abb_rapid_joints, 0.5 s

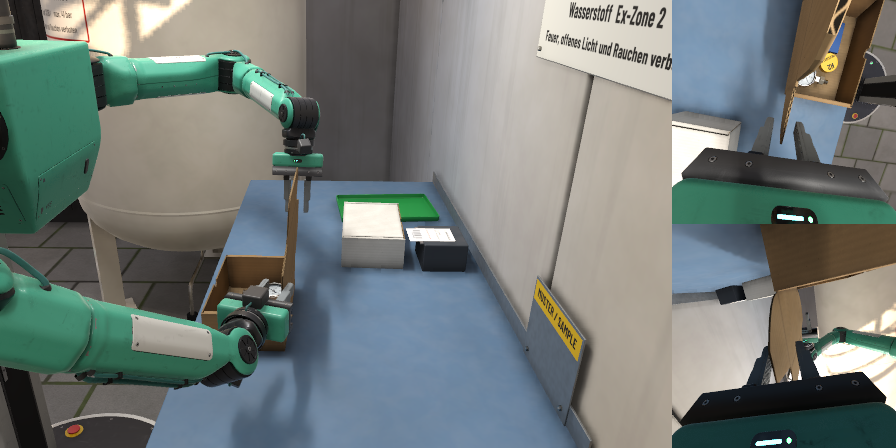R joints 82 57 -123 104 -143 -40 30, 546 -154 164, 25 97 -4, -97 25 2, 34. L joints 89 47 -96 107 95 -74 -31, 561 174 188, -2 -21 -98, -100 -1 2, 30. Torso joints 682. Base. Camera 639 -973 647, 1 92 -40, 100 0 2
T_ROB_R: MoveAbsJ [82.1,57.4,-122.6,103.6,-142.7,-40.3,29.9], vmax, fine, tool0;
T_ROB_R: g_MoveTo 34.0;
T_ROB_L: MoveAbsJ [89.0,46.6,-96.0,106.5,94.6,-73.8,-30.5], vmax, fine, tool0;
T_ROB_L: g_MoveTo 30.0;
Set_torso [682.1];
Set_base [0.0,0.0,0.0];

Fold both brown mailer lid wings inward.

T_ROB_R: MoveAbsJ [81.9,57.7,-122.4,104.1,-142.3,-39.8,29.6], vmax, fine, tool0;
T_ROB_R: g_MoveTo 0.0;
T_ROB_L: MoveAbsJ [88.9,48.0,-96.1,110.7,91.0,-72.3,-14.0], vmax, fine, tool0;
T_ROB_L: g_MoveTo 0.0;
Set_base [0.0,0.1,0.0];
